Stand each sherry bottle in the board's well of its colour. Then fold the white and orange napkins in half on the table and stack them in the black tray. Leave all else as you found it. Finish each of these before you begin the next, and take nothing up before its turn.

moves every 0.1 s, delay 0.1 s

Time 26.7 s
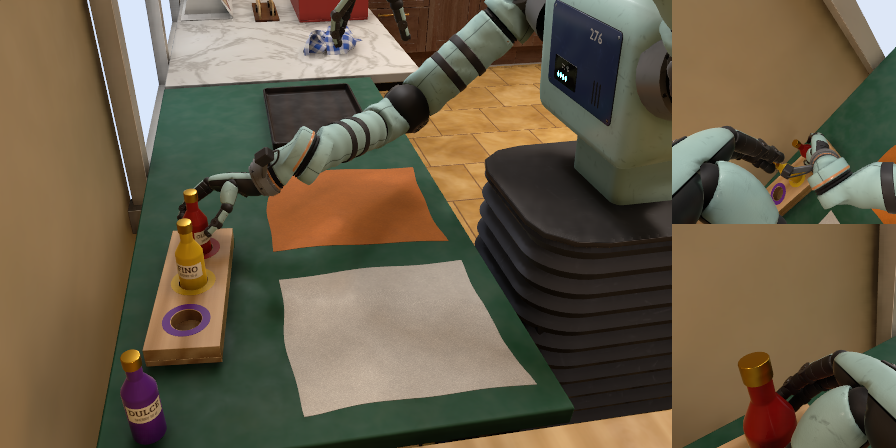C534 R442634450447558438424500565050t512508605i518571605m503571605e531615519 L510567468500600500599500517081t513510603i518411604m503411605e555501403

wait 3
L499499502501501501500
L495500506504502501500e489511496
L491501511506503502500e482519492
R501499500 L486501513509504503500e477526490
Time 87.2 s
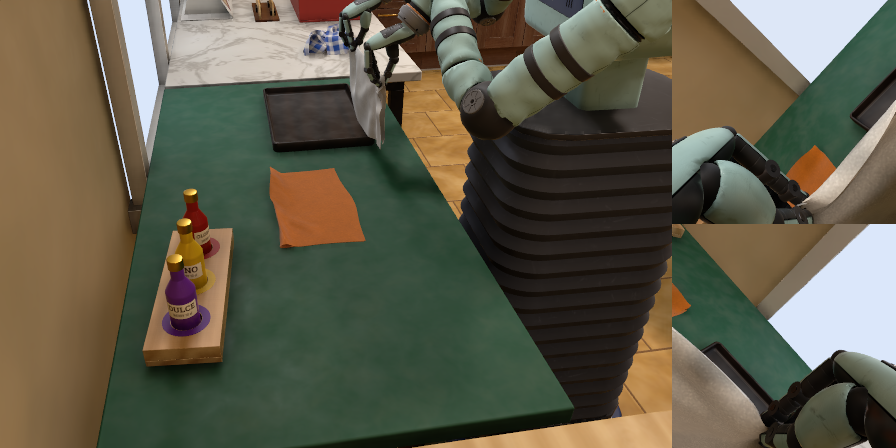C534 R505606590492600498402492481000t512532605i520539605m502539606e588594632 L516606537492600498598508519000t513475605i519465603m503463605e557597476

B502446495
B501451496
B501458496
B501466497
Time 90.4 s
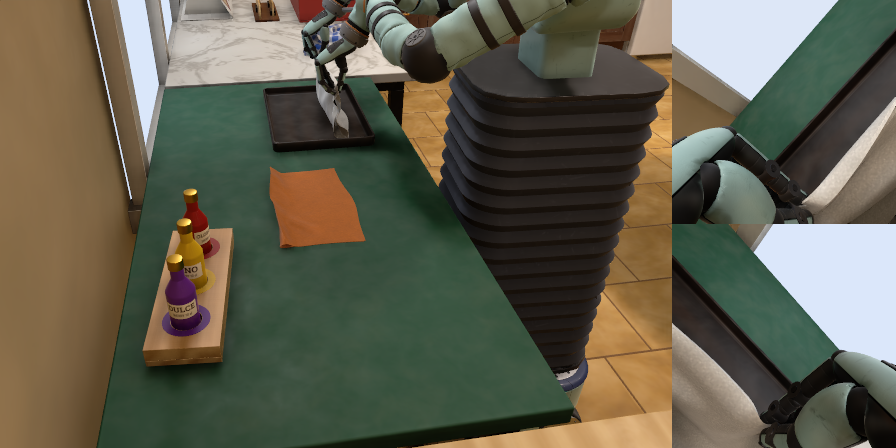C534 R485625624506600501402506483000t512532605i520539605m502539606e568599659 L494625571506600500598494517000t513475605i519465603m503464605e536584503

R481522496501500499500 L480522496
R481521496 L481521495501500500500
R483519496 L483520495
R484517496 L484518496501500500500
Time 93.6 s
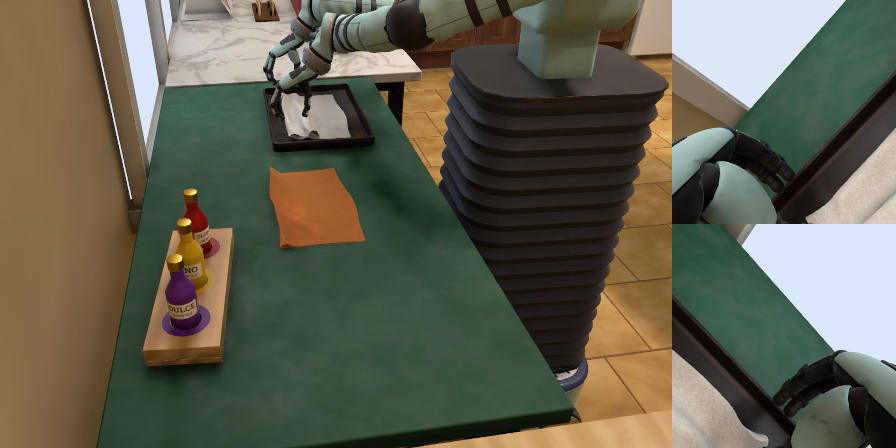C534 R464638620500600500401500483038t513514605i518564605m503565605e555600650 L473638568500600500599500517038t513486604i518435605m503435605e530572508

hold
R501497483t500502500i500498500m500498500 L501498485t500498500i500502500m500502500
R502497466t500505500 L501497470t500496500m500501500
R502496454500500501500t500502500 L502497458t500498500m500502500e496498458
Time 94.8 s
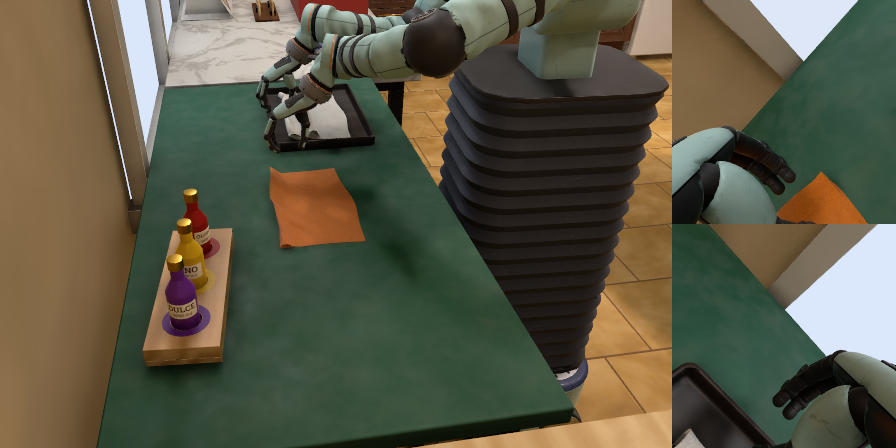C534 R464636568500600500401500483034t513516605i518563605m503562605e546605620 L474636520500600500599500517035t513484604i518437605m503437605e533568465

R501496446499499500500e471478480 L502497450e516489466
R502496446e472476475 L501497450500499500500e517489469
R502495447e480478466 L501496450e518488471
R501495446e487481457 L502496450e518488473
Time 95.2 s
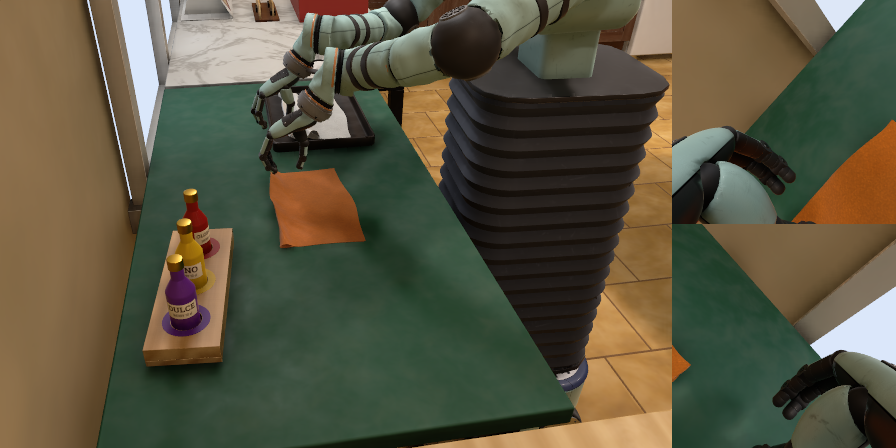C534 R465635544500600500402500483034t513516605i518563605m503562605e534597610 L474635498500600500598500517035t513484604i518437605m503437605e540563450

R502495448e492481454 L502496450e518488476
R502496456e494479460 L502496450e518488479
R502496467500500501500e492477471 L501496452e517488482
R501497483 L501497461e513491487
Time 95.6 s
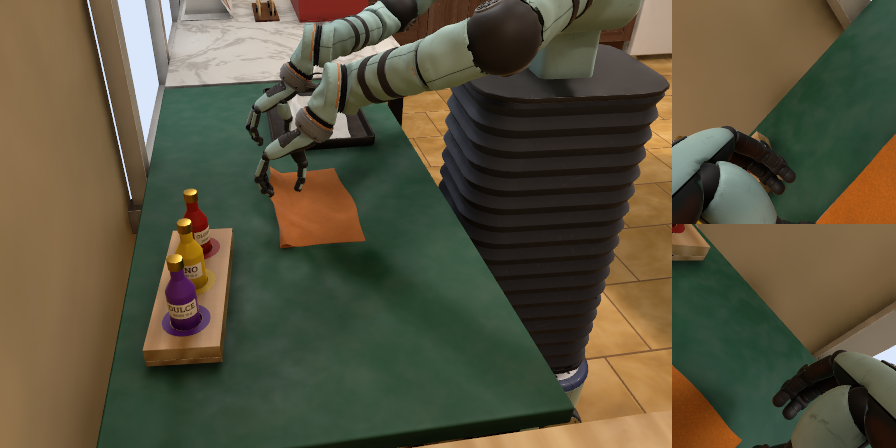C534 R465633523500600500402500483034t513516605i518563605m503562605e531588591 L474634475500600500598500517035t513484604i518437605m503437605e549557439

L501497472e509494491
R501498502 L501497486e504496496
hold
L501497500
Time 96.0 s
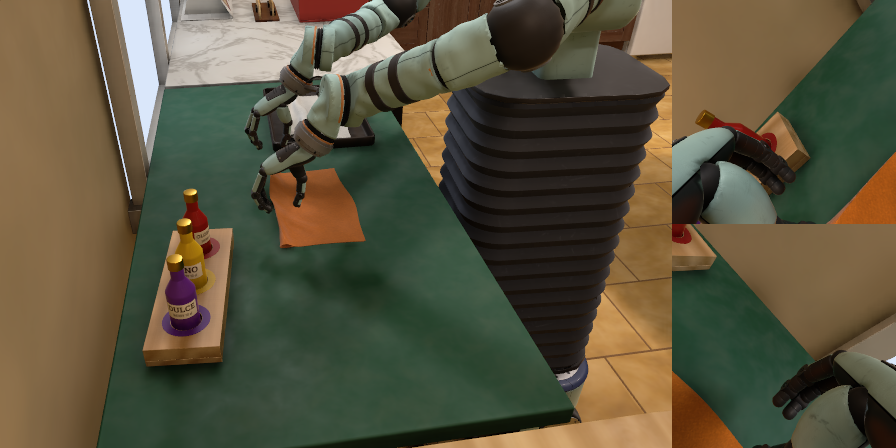C534 R465633520499600500402499483034t513516605i518563605m503562605e529585587 L475634465500600500598500517035t513484604i518437605m503437605e554554434

hold
hold
hold
R501498502 L500498502
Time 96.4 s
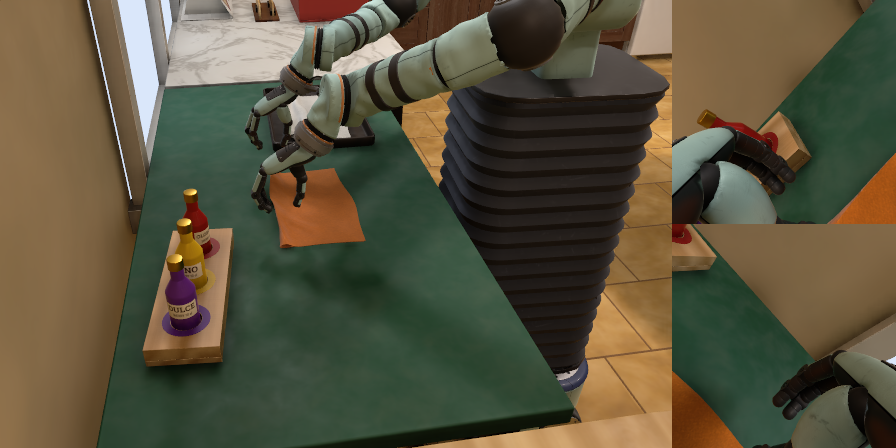C534 R465633520499600500402499483034t513516605i518563605m503562605e529584587 L475634464500600500598500518035t513484604i518437605m503437605e554554434

R500498503 L500498504
hold
R501498502
hold
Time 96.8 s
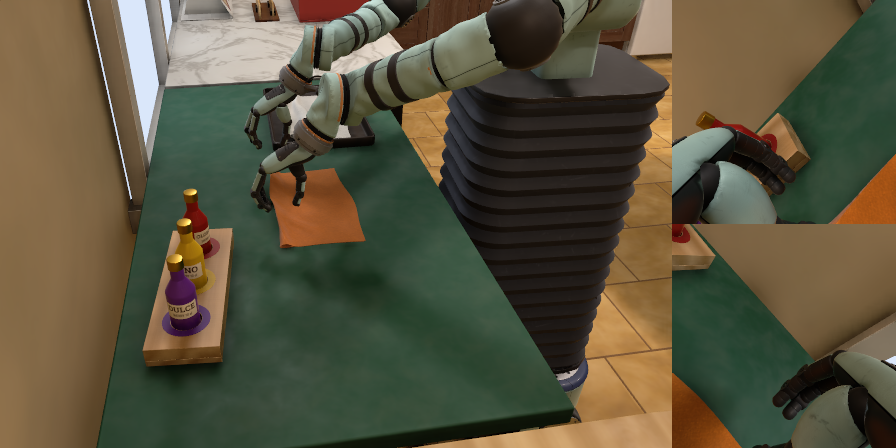C534 R465633520499600500402499483034t513516605i518563605m503562605e529584588 L474634465500600500598500518035t513484604i518437605m503437605e553554434

hold
R501499501e496497501 L501499501e502507500
R501503501e493498503 L501503501e507521499
R501507501e495505502 L501508501e510533498
R501509501e497511501 L501509501e511537499
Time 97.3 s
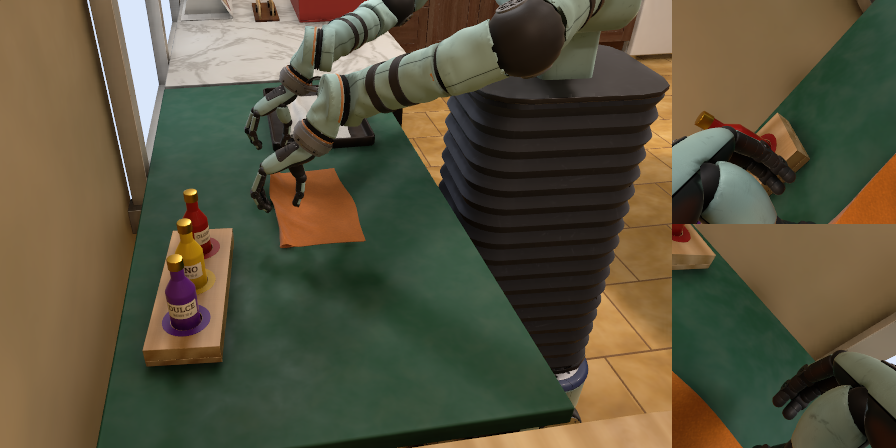C534 R465634520499600500402499483034t513516605i518563605m503562605e528584588 L475635465500600500598500517035t513484604i518437605m503437605e555558434

R501508501e497512501 L501509501e510536500
R501506501e498510501 L501506501e509532502
Re499505500 L501502501e509527503
Le506517504
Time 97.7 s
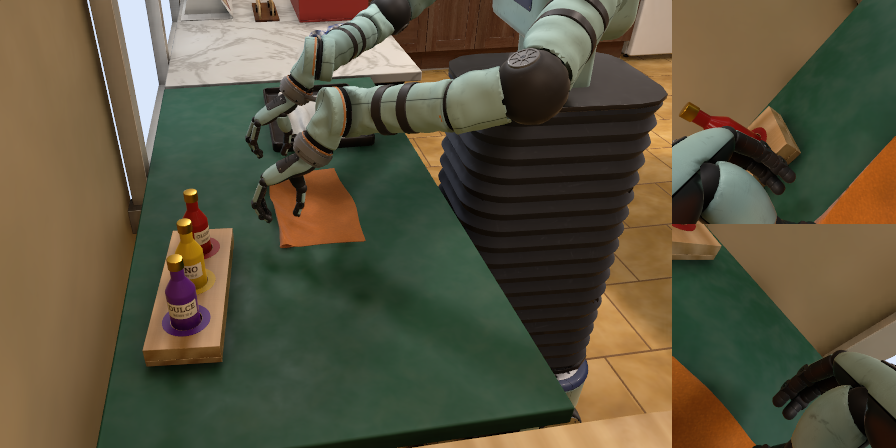C534 R465639520499600500402500483034t513516605i518563605m503562605e527589589 L474639465500600500598500518035t513484604i518437605m503437605e560573434

hold
hold
hold
hold
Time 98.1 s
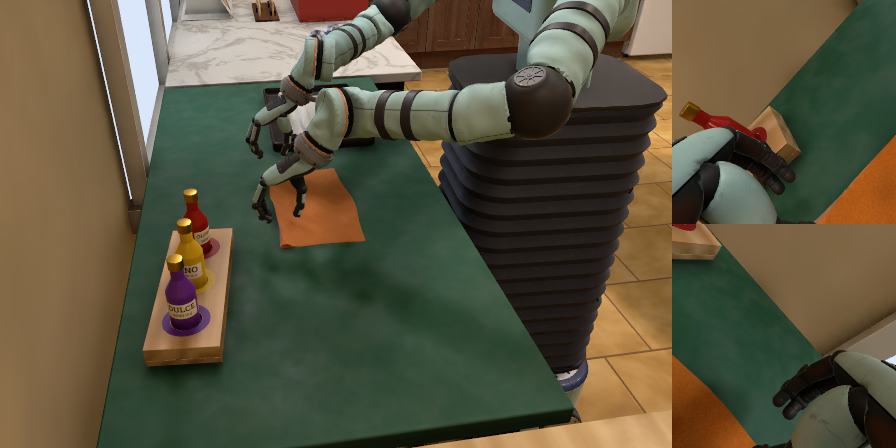C534 R465639520499600500402499483034t513516605i518563605m503562605e527590589 L475639465500600500598500518035t513484604i518437605m503437605e561577434

R500507501500499500500 L502506502
R500515502500498499500 L503514503500499500500
R500520502 L503519504500498499500
R500521501499498499500e500497493 L503521504500498499500
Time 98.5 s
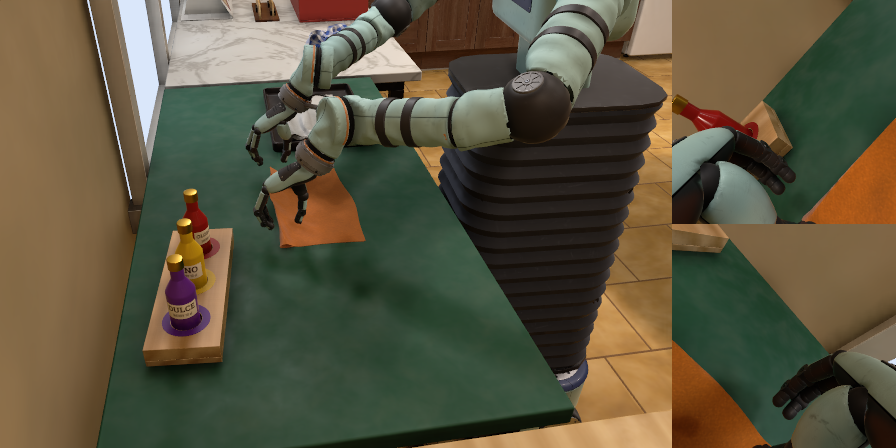C534 R465644520500600500402500481034t513516605i518563605m503562605e527590589 L475644466500600500598500519035t513484604i518437605m503437605e562579435

R500519501e498494494 L503519504
R500514502500499499500e498494494 L502514503500499500500
R501506502e498496495 L502506502
L501500502
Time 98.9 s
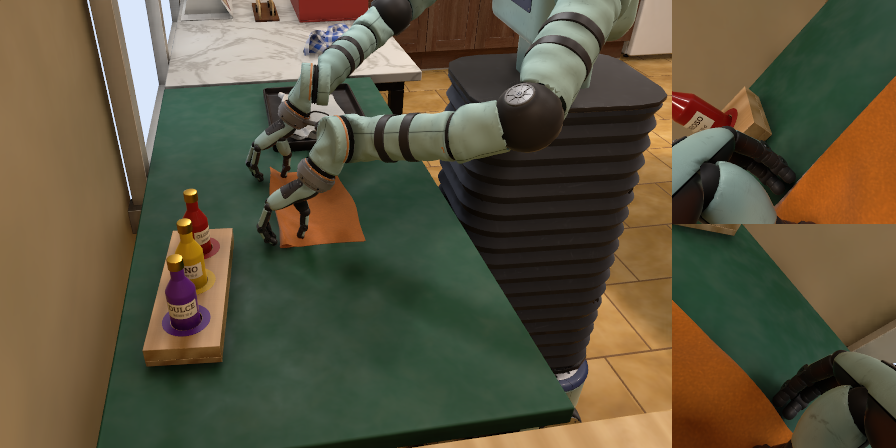C534 R464652521502600500402502479034t513516605i518563605m503562605e527588586 L476652467501600501598499521035t513484604i518437605m503437605e561584438

Rm500501500
R501500501
hold
hold
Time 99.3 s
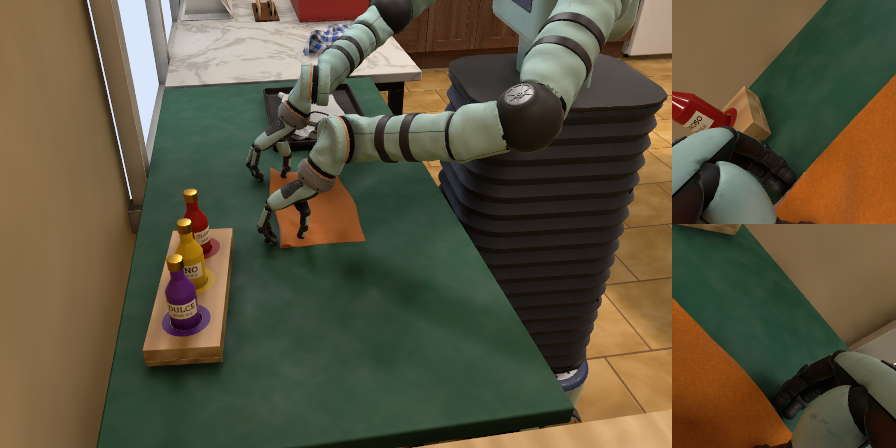C534 R464652521502600500402502479034t513516605i518563605m503562605e527588586 L476652467501600501598499521034t512484604i518437605m503437605e561584439

L501500501
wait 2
L501501501
R501500501t500503500i500498500m500498500 Lt500498500i500502500m500503500
Rt500505500i500496500m500495500 Lt500495500i500504500m500505500
hold
Rt500505500i500496500m500495500 Li500504500m500505500
Rt500506500i500496500m500495500 Lt501495500i500504500m500505500
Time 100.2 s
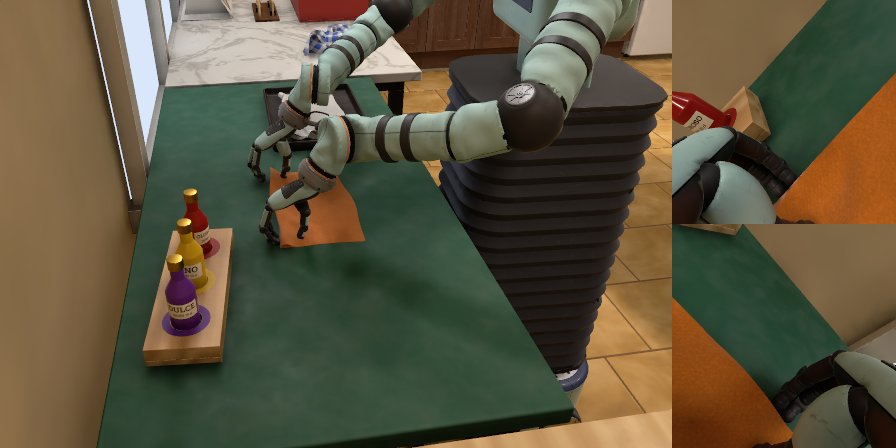C534 R465652521502600500402502479029t512518605i518560605m503558605e527588586 L476652467501600501598499521029t512483604i518440605m503441605e561584439

Ri500496500m500495500 Li500504500m500505500
Rt500506499i500496500m500495500 Lt501495500i500504500m500505500
Rt500507499i500496500m500495500 Lt501500500i500504500m500505500
Ri500496500m500495500 Li500504500m500505500
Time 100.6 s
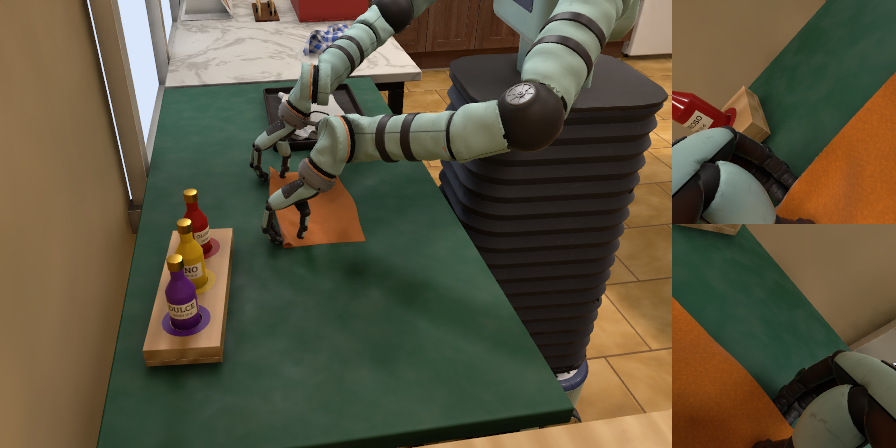C534 R465651521502600500402502479021t512521605i518555605m503553605e527588585 L476651467502600501598498521024t512482605i518445605m503447605e561584439

Ri500496500m500495500 Li500504500m500505500
Rt501505500i500496500m500495500 Li500504500m500505500
Rt501505500i500496500m500495500 Li500504500m500505500
Rt501506500i500496500m500495500 L501501501i500504500m500506500
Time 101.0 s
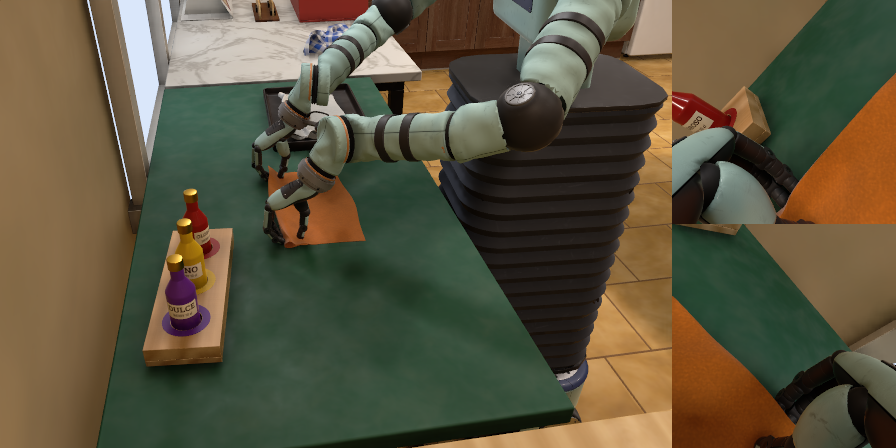C534 R464652520502600500402502479013t512523605i518550605m503547605e527588585 L476651467501600501598499521021t512484605i518449605m503451606e561584439

Rt501507500i500496500m500495500 Li500504500m500506499
Rt501502499i500496500m500494499 Li500505500m500507499
Ri500495500m500494499 Lt500499500i500505500m500507499
Ri500495500 Li500505500m500506500
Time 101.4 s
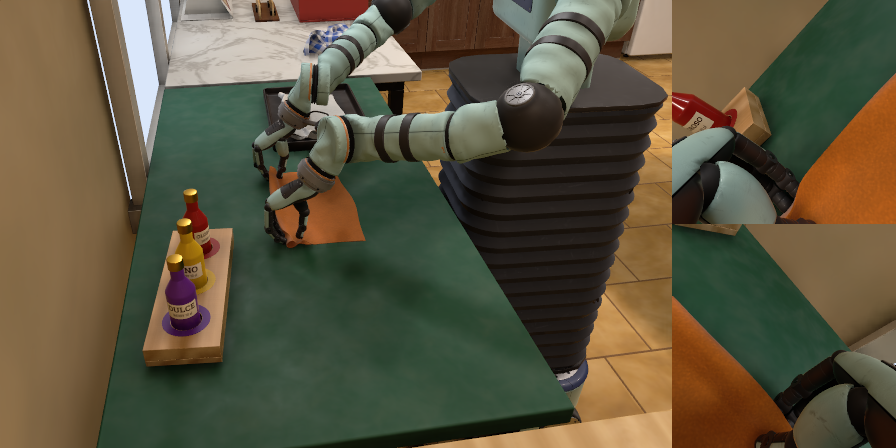C534 R464651520502600500402502479007t512525605i518547605m503543606e527588586 L475651467501600500598499520016t513483605i518453605m503455606e561584439

Ri500495499 Li500505499m500506499
Ri500495499 Li500506499
Rt500504499i500498499m500498499 Lt500492499i499503499m501503498
Rt501510498i499495498m501496498 Lt501486498i499506498m501504498
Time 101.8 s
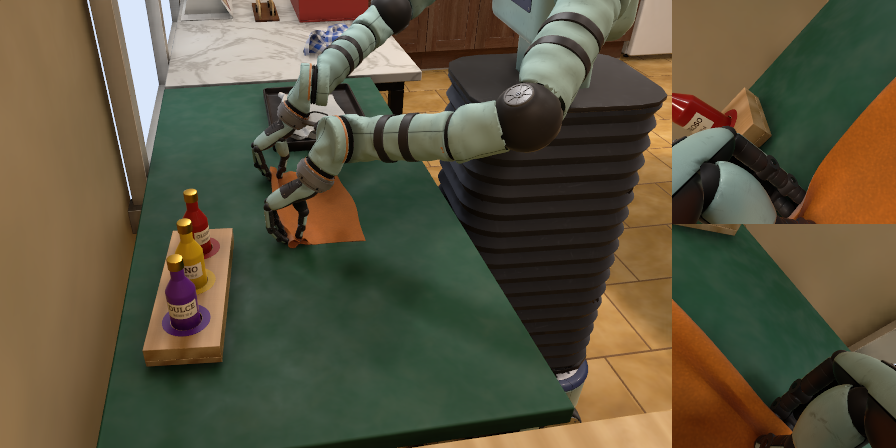C534 R464652520502600500402502479004t513524604i518542605m503540606e527588586 L475651467501600501598499520011t513483605i518459605m503459606e561584439

Rt501517495i499491496m501494497 Lt501480495i499509496m501506497
Rt502519494i499490495m501493496 Lt502481495i499510496
Lt501484495m501507497
Rt502518494m500492496 Li497509495
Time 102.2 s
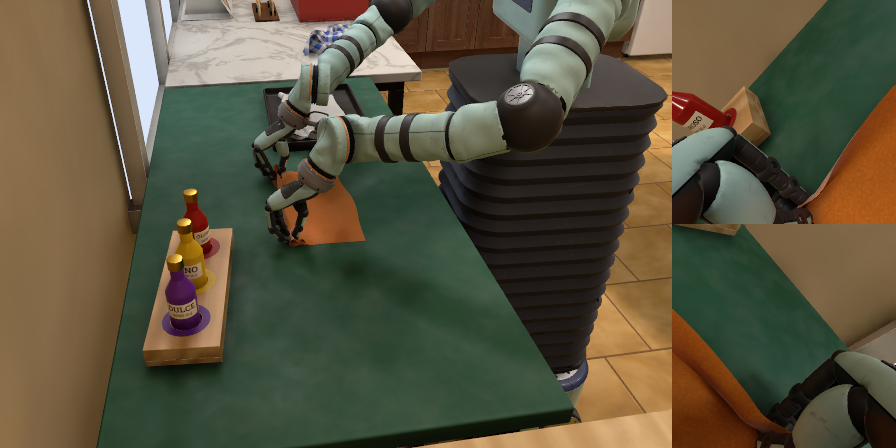C534 R464651520502600500402502479000t513526604i518537604m504540606e527588586 L476652467501600501598499521000t513474604i520462604m503461605e561584439

Lt501485496
Rt502519494
Rt502520494
Li498510495
R502499502 L502499501
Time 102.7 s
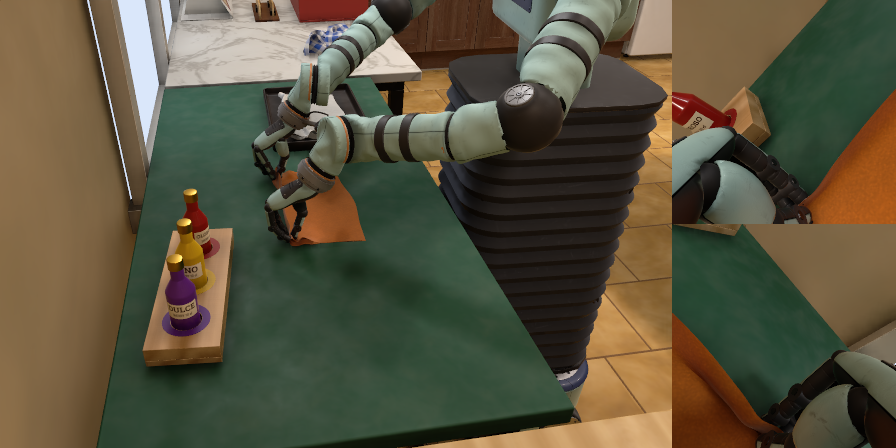C534 R464651520502600500402502479000t512526604i519537603m502539605e527588586 L475652467501600501598499521000t513473604i519461604m506462605e561584439

R504493502i497493497e496499506 L504493502i498511495
R506486502500500501500e495499510 L506485502499500500500
R507481502500500502500e496500510 L506480502
R507481502 L505481503t502485495
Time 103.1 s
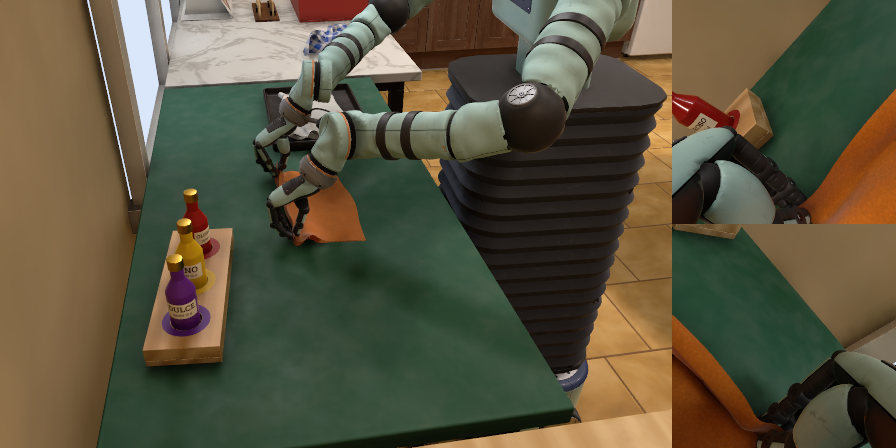C534 R465649520501600500402501479000t512526605i520537604m502539605e525588589 L477649467501600500598499521000t512473604i517462604m506462605e562583437

R505488501 L503488502500500501500
Rm502494497 L502495502
Rt503519494 L501498501
hold
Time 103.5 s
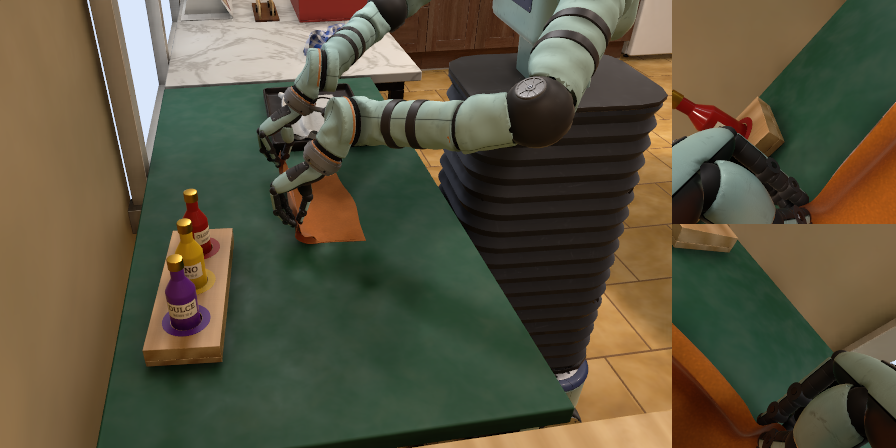C534 R467644521500600500402500479000t512528605i520537604m502538605e525588591 L478644468500600500598500521000t512473604i518463604m506462605e563581435

hold
R501498502
hold
hold
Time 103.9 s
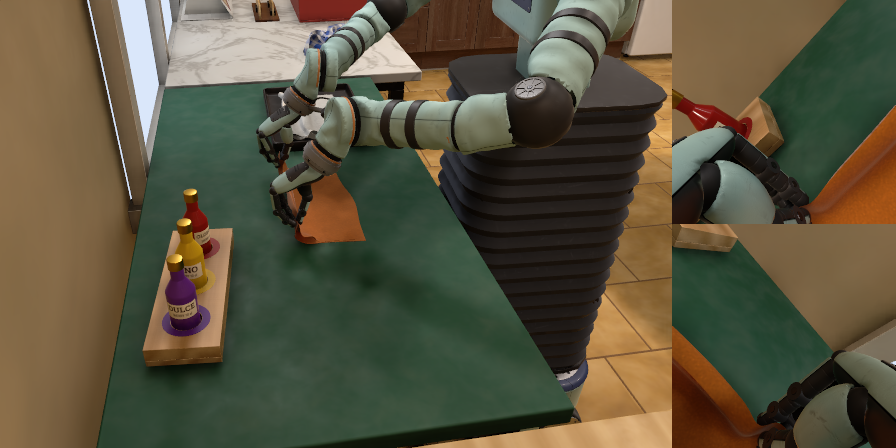C534 R467644521500600500402500479000t512528605i521537604m503539606e525588591 L478644468500600500598500521000t512473604i518463604m506463605e563581435

hold
hold
Lt502485495
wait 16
R508487502 L507487503
R515474504 L515474504
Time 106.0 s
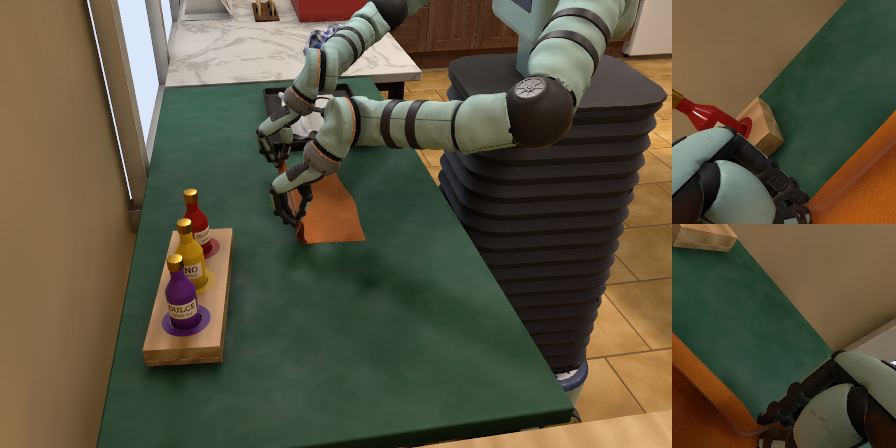C534 R467644521500600500402500479000t512528605i521537604m503539606e525588591 L478644468500600500598500521000t513472604i518463604m506464604e563581435

R520466505 L520466504
R522463506500501500500 L521463505
R522462506e497500510 L522461505
R522462505 L522461505
